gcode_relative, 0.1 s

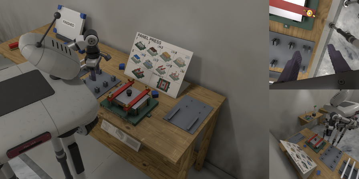R 423 195 233, 0 0 -100, -73 -68 0, 54. Base. Camera -38 -783 1029, 45 62 -65, 80 -59 -1

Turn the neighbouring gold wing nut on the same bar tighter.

M2
